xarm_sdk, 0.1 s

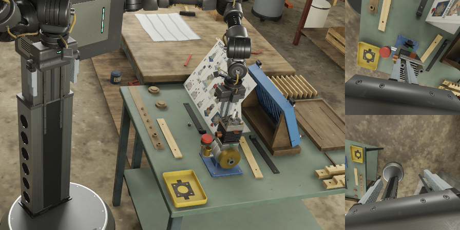R 477 -352 1391, 0 0 -100, 0 -100 0, 110. L 535 393 1048, 0 0 -100, 32 95 0, 12. Base. Camera 1392 -956 2086, -52 63 -57, 69 71 15
right.set_servo_cartesian([477.1, -351.8, 1391.1, -180.0, 0.0, 0.0])
right.set_gripper_position(850)
left.set_servo_cartesian([534.5, 393.5, 1047.5, -179.9, -0.2, 161.1])
left.set_gripper_position(92)
base.move(0.0, 0.0, 0.0)

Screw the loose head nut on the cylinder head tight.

right.set_servo_cartesian([477.0, -352.0, 1390.8, -180.0, 0.0, 0.0])
left.set_servo_cartesian([534.8, 393.2, 1047.6, -179.9, -0.2, 129.6])
left.set_gripper_position(0)
base.move(0.1, 0.0, 0.0)
